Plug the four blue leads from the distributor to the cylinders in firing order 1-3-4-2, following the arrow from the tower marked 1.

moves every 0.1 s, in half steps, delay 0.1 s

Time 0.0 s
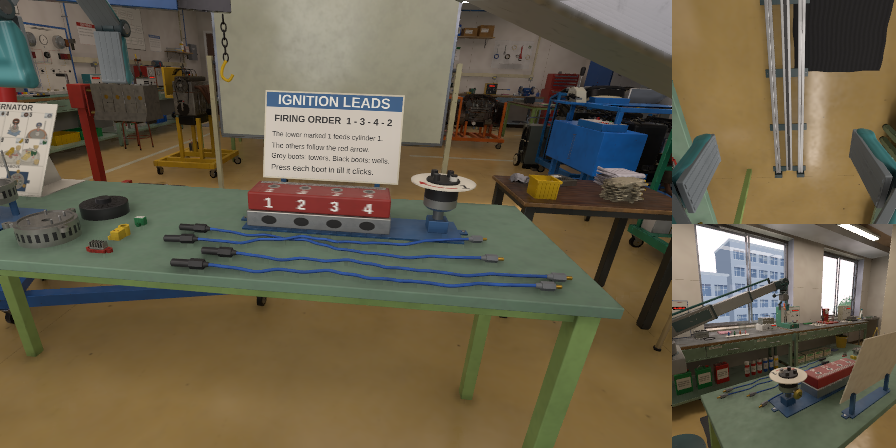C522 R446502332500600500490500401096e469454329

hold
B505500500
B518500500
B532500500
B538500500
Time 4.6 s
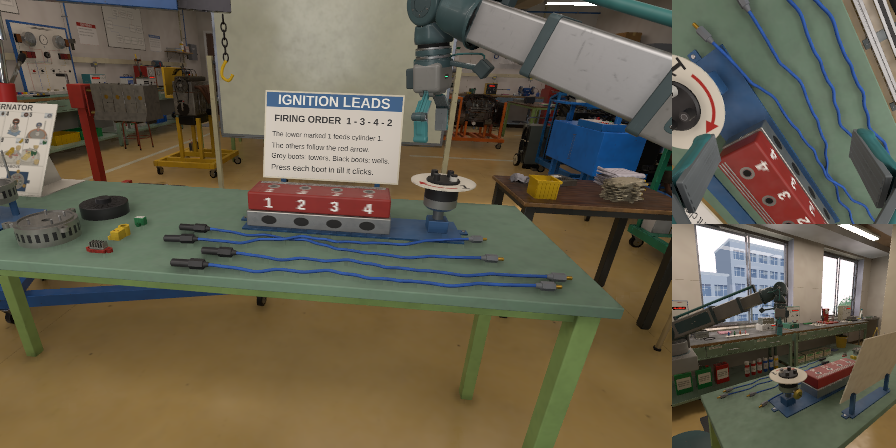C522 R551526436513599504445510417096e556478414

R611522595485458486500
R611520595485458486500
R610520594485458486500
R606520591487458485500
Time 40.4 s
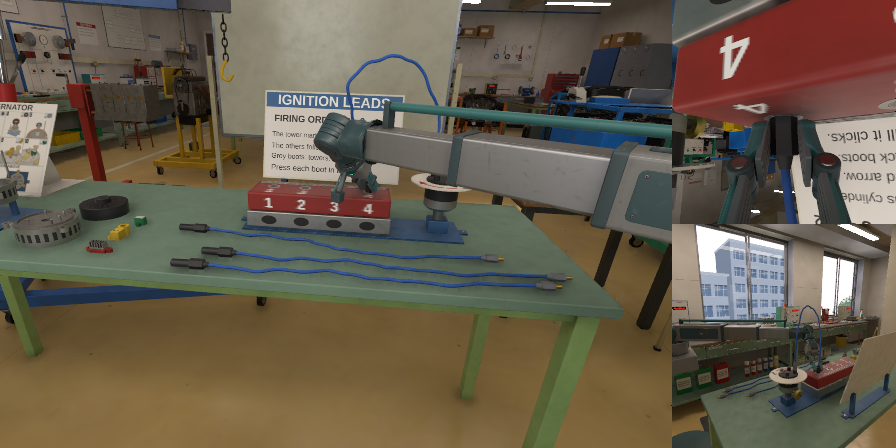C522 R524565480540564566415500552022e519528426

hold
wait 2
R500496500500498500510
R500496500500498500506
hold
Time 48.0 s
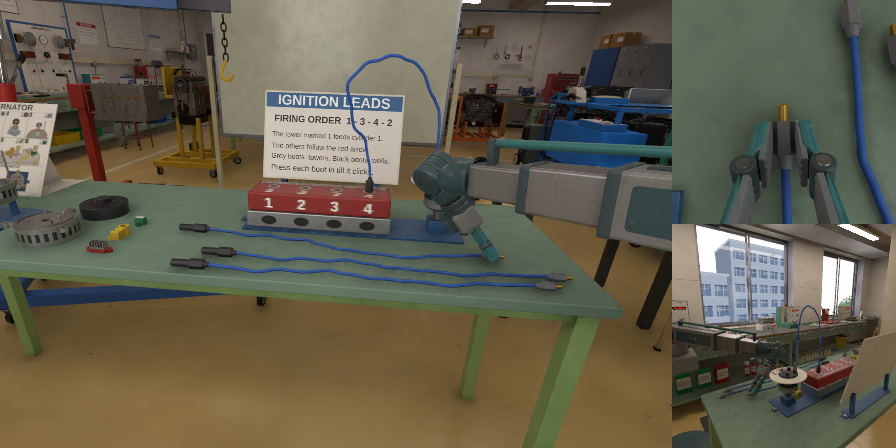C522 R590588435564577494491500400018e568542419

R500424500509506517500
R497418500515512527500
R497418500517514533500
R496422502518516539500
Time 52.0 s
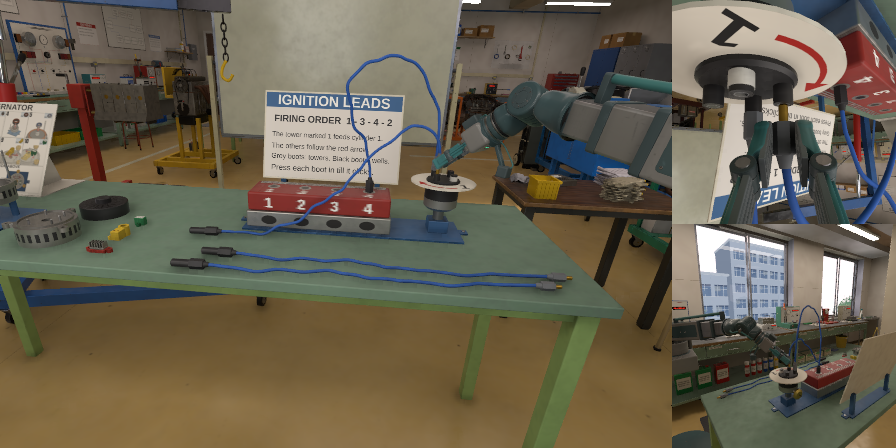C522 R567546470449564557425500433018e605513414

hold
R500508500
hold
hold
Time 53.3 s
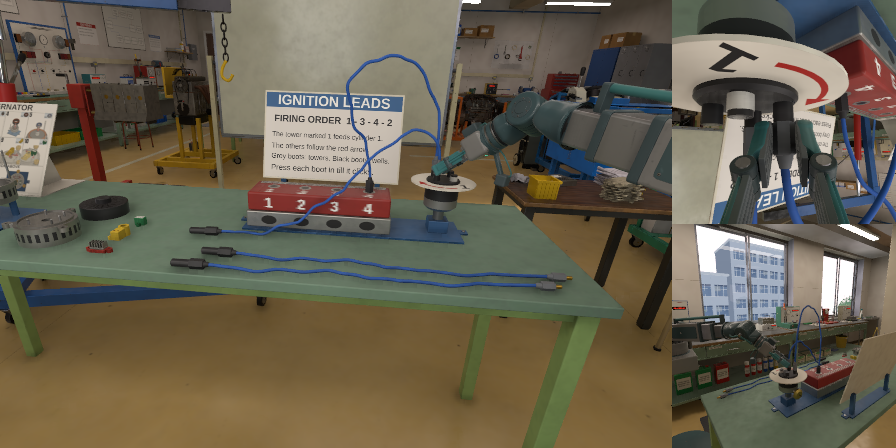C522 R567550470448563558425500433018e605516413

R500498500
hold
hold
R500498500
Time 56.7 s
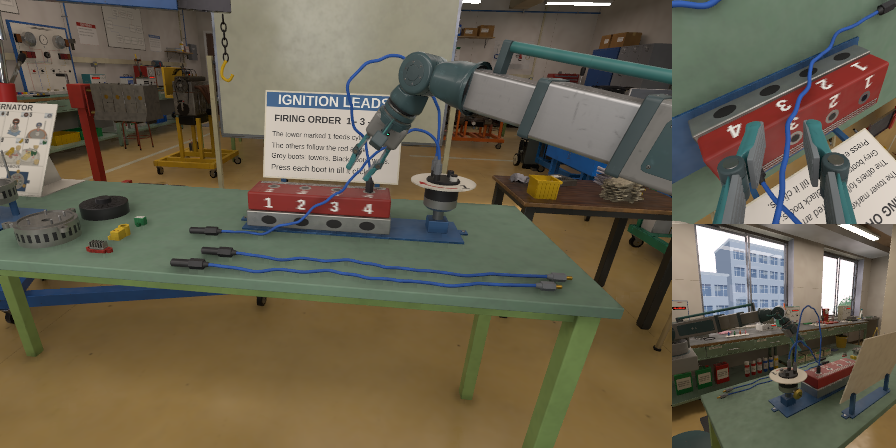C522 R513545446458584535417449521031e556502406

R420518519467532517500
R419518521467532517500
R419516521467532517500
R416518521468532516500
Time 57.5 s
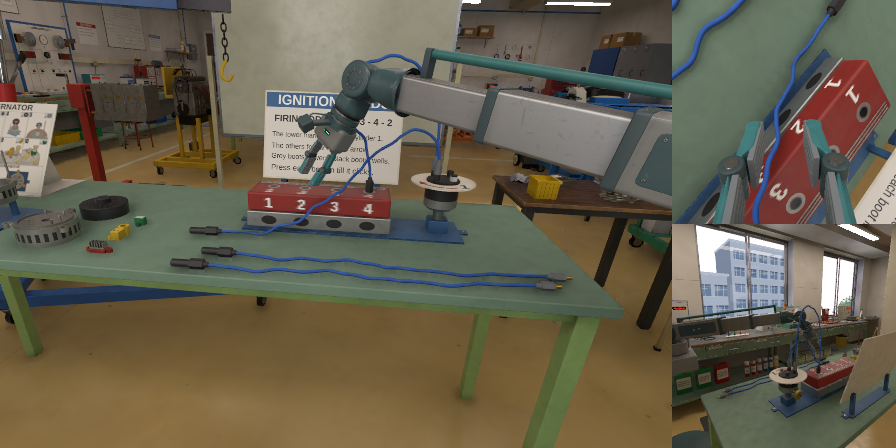C522 R486551453453586520443453567031e532505423

R413522522467532517500
R410524522467534517500
R410526522467534517500
R409530521468532516500
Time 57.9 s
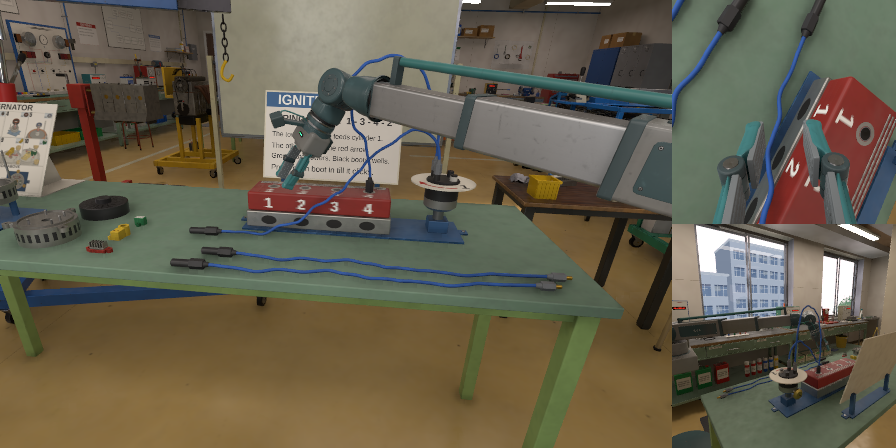C522 R472555456448584513461463584031e521509430

R406536521468532516500
R401542520468532516500
R400548519467532517500
R398560518468532516500
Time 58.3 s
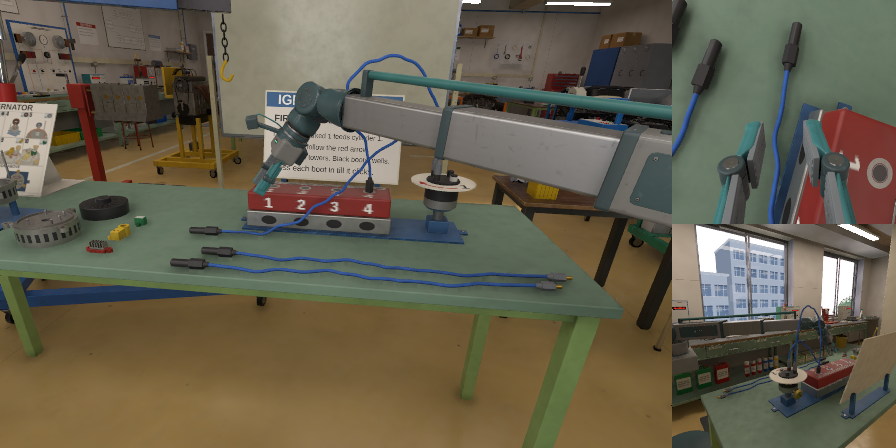C522 R456561460443581508481477595031e509515437

R398574515468532516500
R406578511472528514500
R422578506480520510500
R445560503
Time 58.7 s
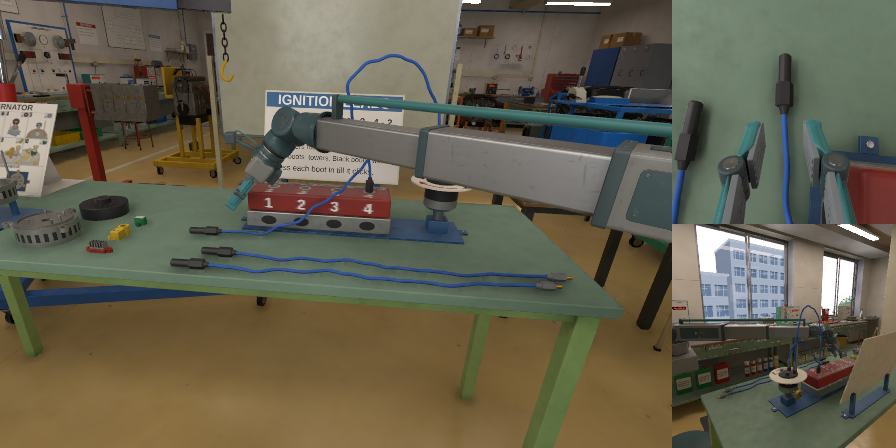C522 R440573462437577504499494600031e496527443

R470536500
hold
hold
hold
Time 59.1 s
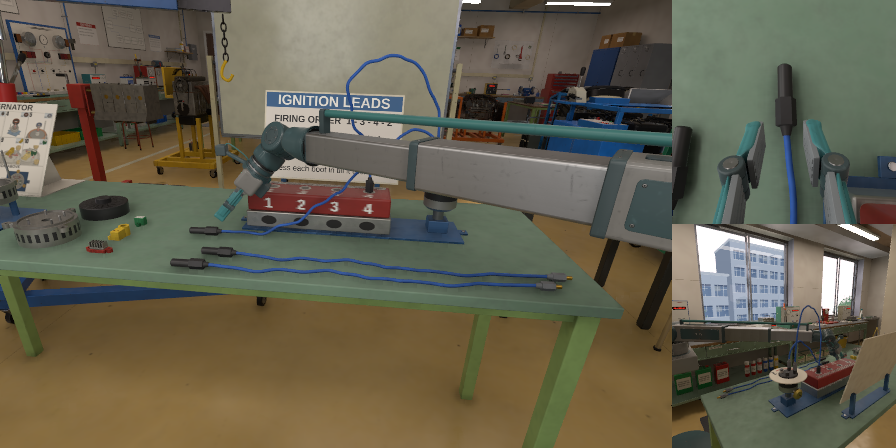C522 R435579462436577504502496600031e490534444

R488508503
R475518503
R462532504
R459542504
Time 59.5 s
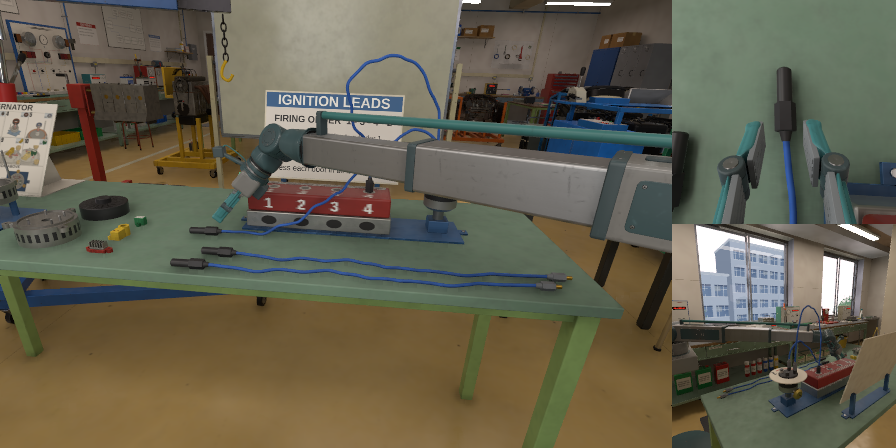C522 R432580463436577504502496600031e489535444

R468544503
R479542501
R489536502
R497526500
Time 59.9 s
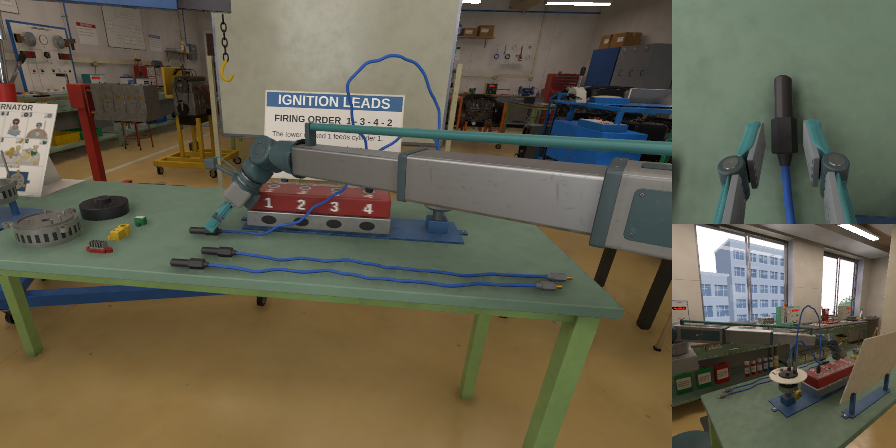C522 R427587463436577504502496600031e483541445

R499516502
R500506500
hold
hold
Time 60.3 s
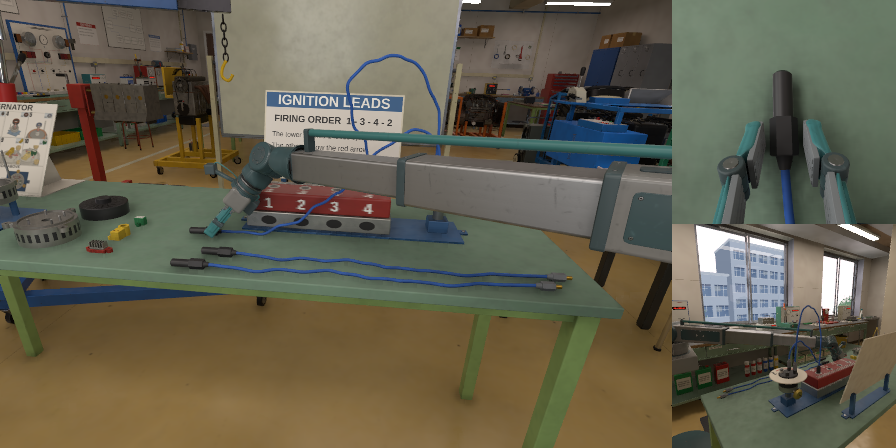C522 R427590463436577504502496600031e483544445

R500500500500500500469
hold
hold
hold
hold
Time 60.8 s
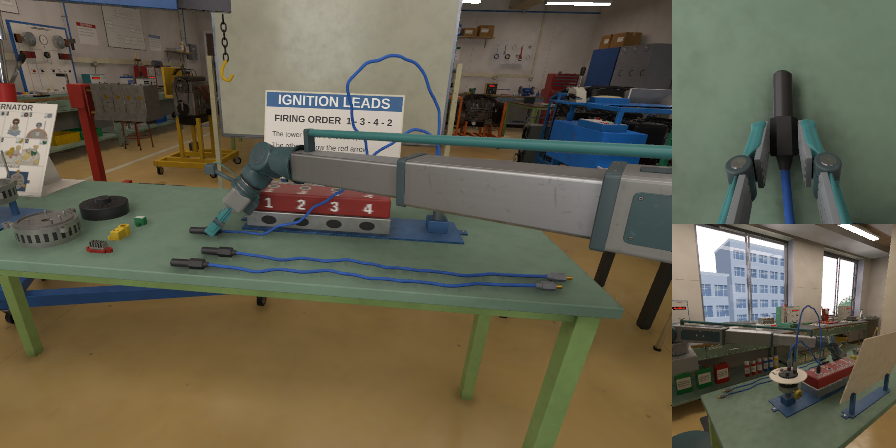C522 R427590463436577504502496600021e483544445

hold
R500498500
R503488500
R507474498
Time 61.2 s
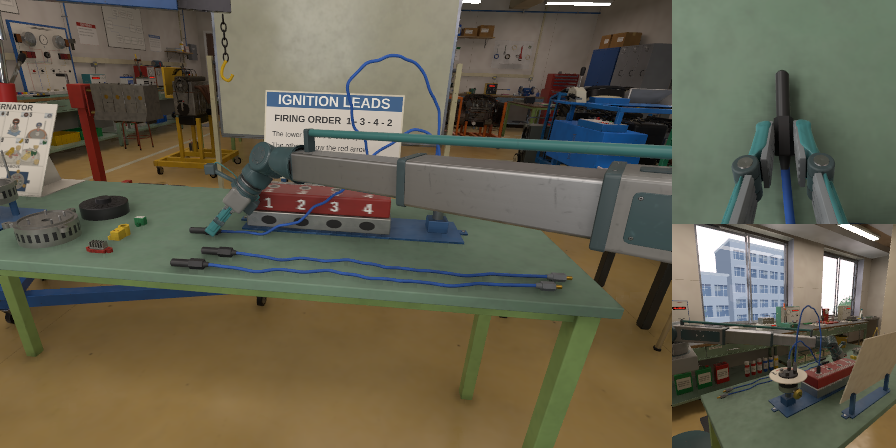C522 R427590463436577504502496600015e483544445

R512452497502500497500
R518434496503496492500
R526416495509490482500
R534406495515484471500
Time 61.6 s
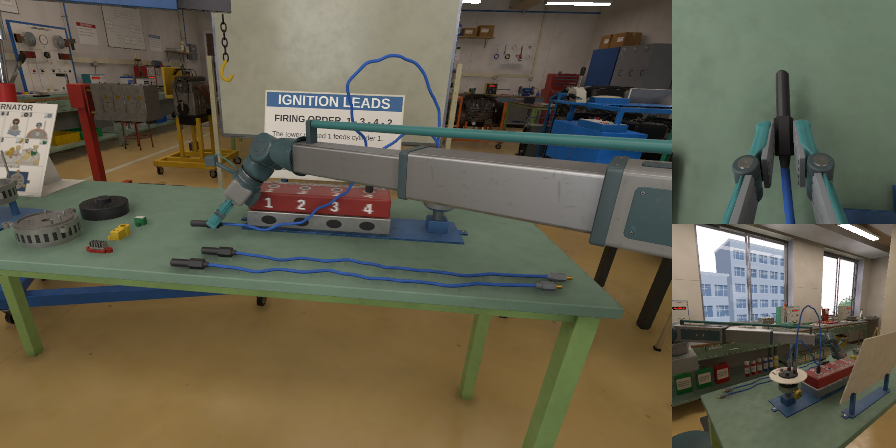C522 R429584463437577505502495600015e484538444

R540406498519482465500
R544412501520480460500
R549424505520478460500
R552430507522478459500
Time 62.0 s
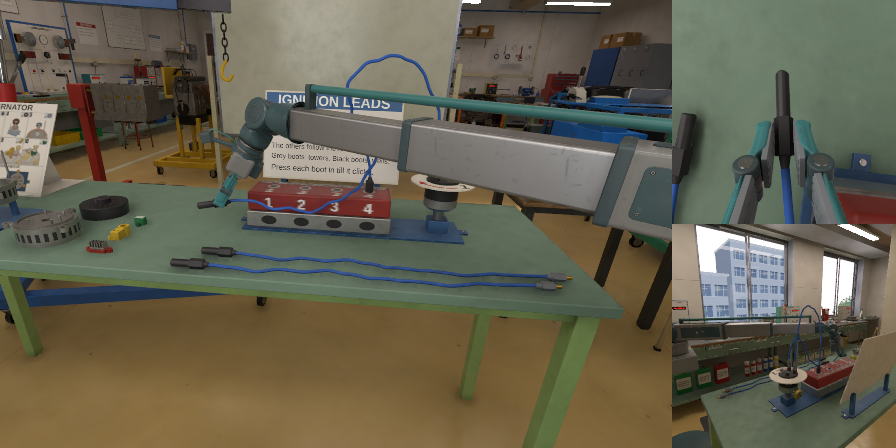C522 R435569462451587507490487599015e482520443

R558438509522478459500
R560446510522480459500
R563454513520478460500
R565460514520478460500
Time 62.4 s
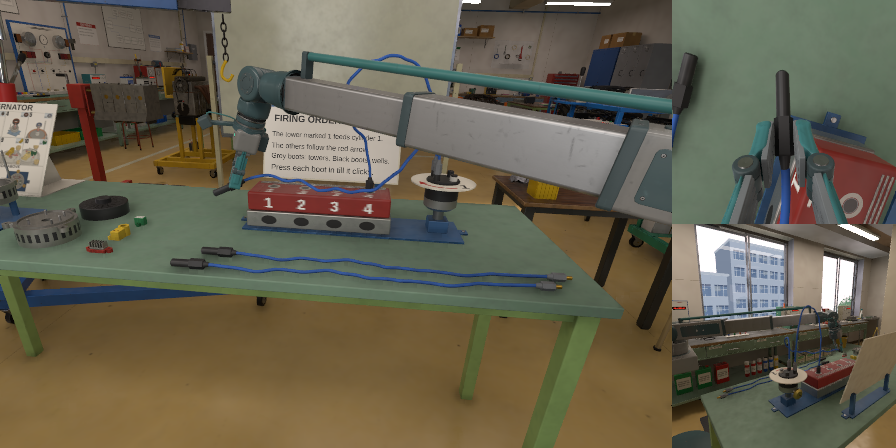C522 R444558464471595513474479594015e480506441

R568466517522478459500
R569470518522478459500
R570478521522478459500
R570482521520478460500
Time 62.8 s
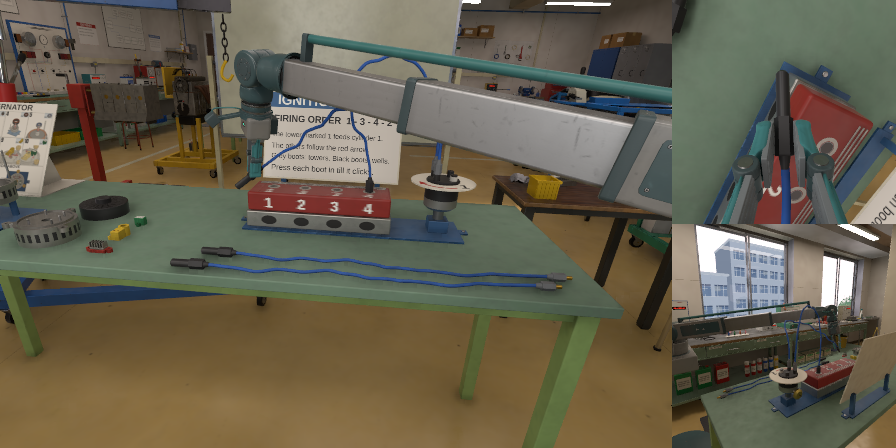C522 R455552466490597522458476587015e480500438

R571486522520480460500
R573488520522480459500
R574492521523478460500
R576494523522478459500
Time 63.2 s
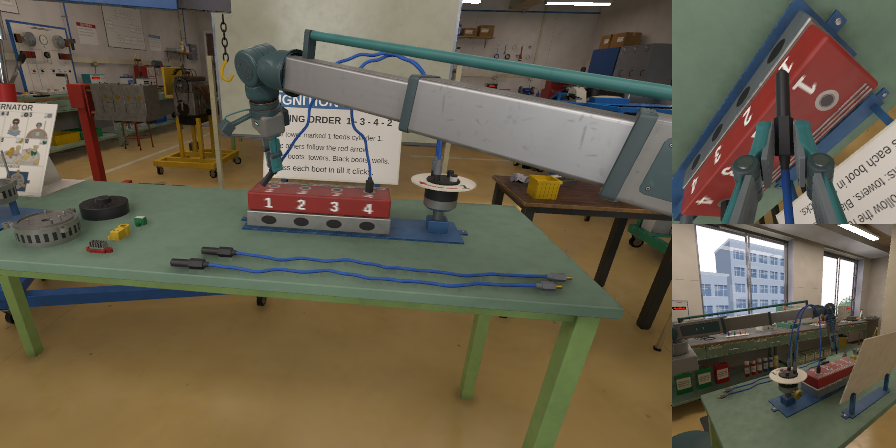C522 R467549470509594533442478579015e481499436

R577494524522478459500
R579492525522478459500
R583494526523478460500
R587494528522478461500
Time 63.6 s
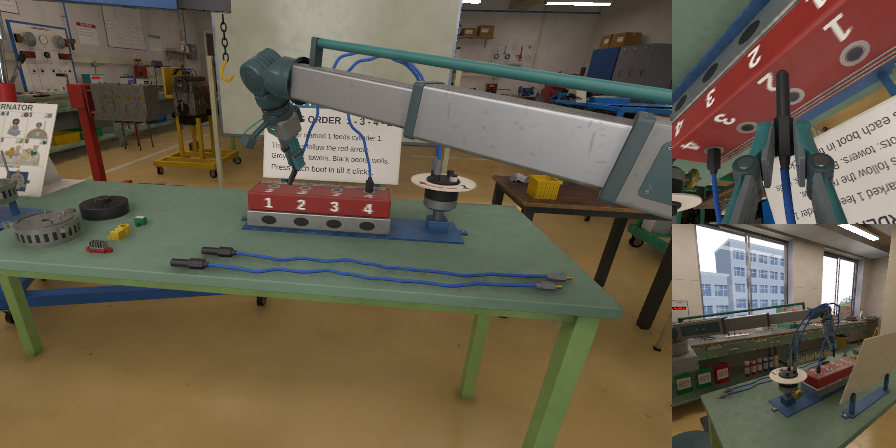C522 R479548473525585546428484568015e485503432

R593498530522480461500
R593504533522480461500
R581520532518482466500
R563534530512486474500
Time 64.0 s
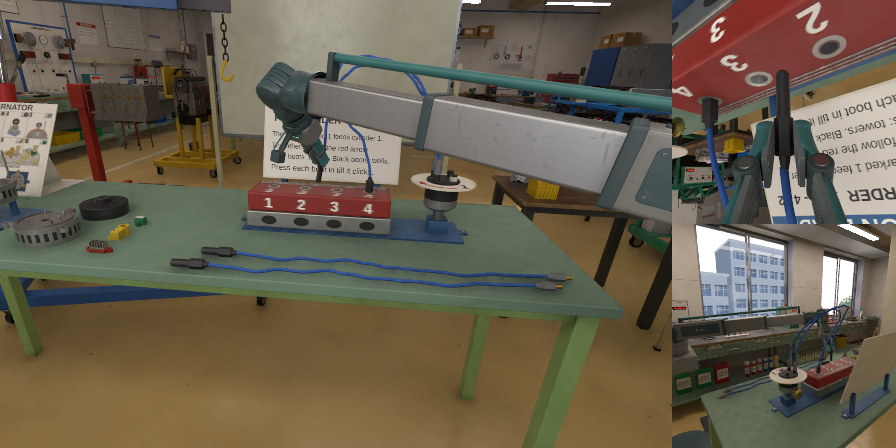C522 R494548478536572560418493557015e493509429

R539530522508492483500
hold
hold
hold
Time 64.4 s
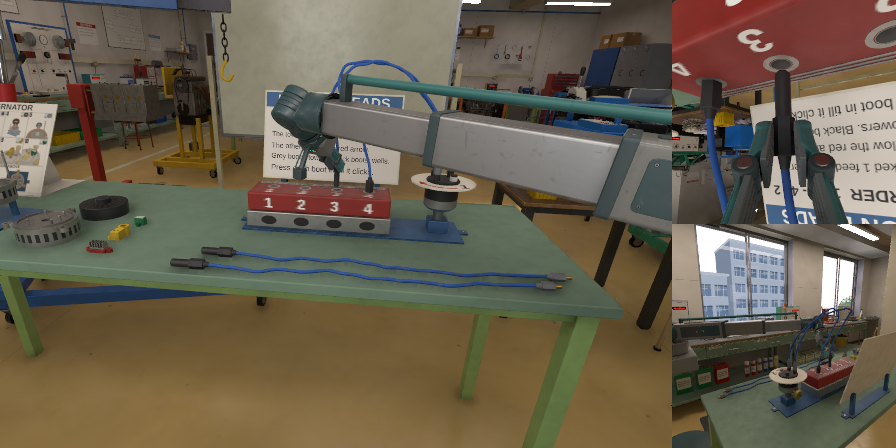C522 R502553482540564566414500552017e499517429

hold
hold
hold
hold
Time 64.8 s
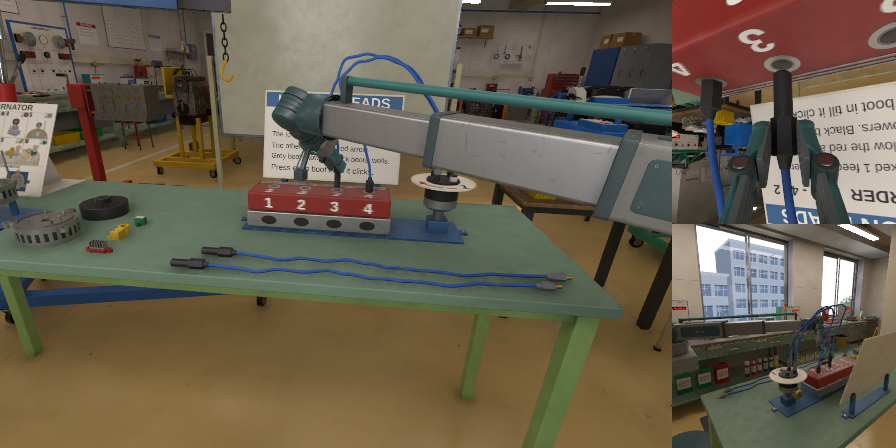C522 R502553482540564566414501551020e499518429

R500506500
R500512500
R500516500
R500516500
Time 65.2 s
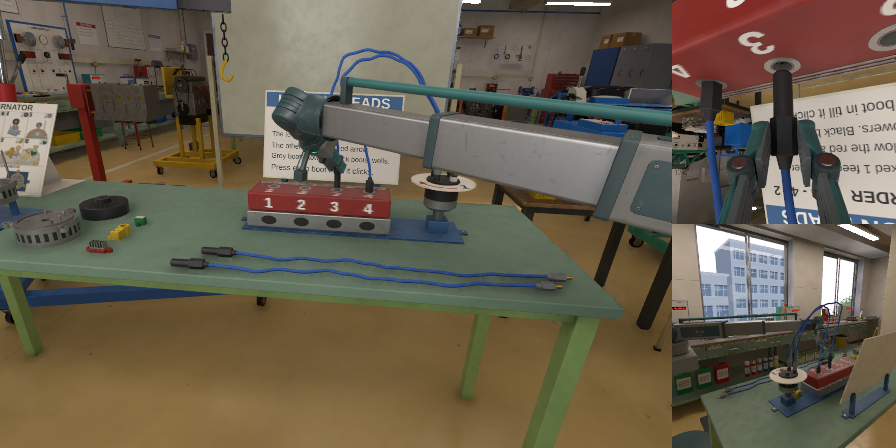C522 R502554482540564566414501552021e499518429

R500514500
R500512500
R500508500
hold
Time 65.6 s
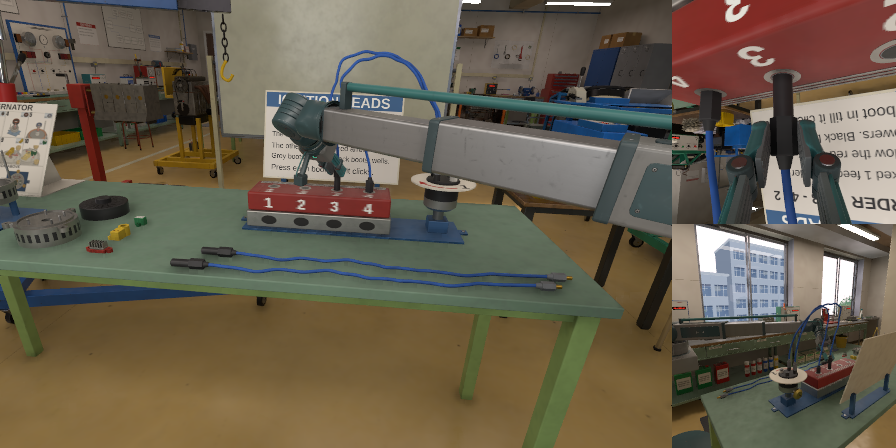C522 R502556482540564566414500552022e499521429

hold
hold
R500508500
R500516500
R500528500
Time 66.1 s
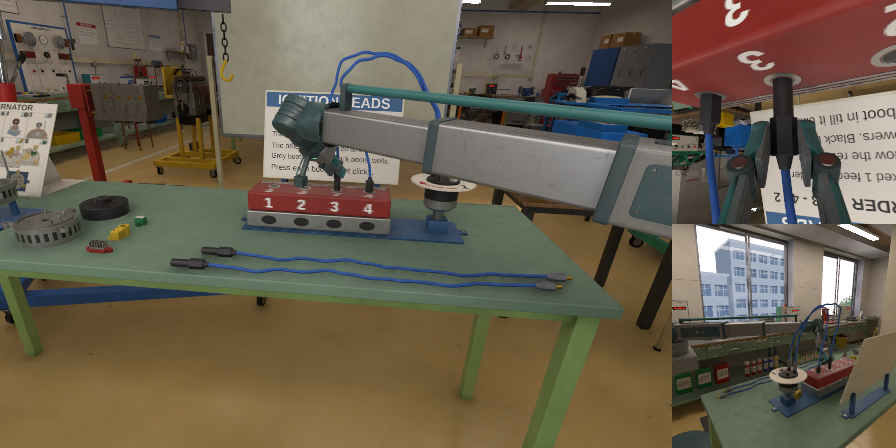C522 R502557482540564566414500552022e499521429

R500534500
R500538500
R499544502
R499542502
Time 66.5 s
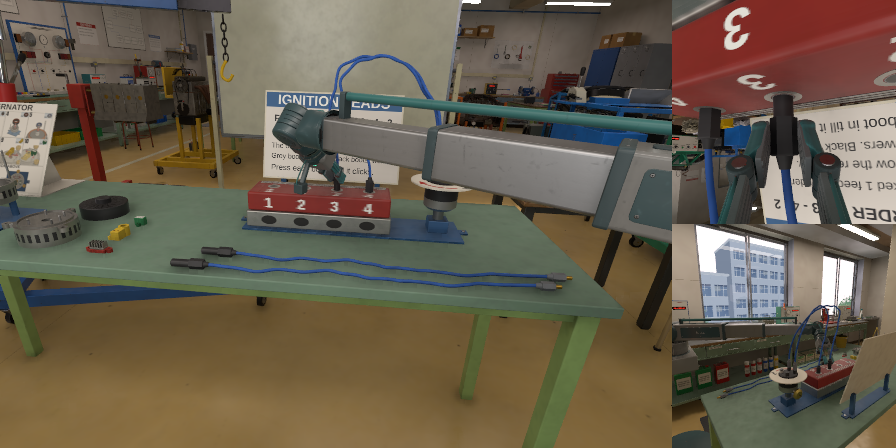C522 R502561482540563567414500551022e499525429

R499544502
hold
hold
R499512502
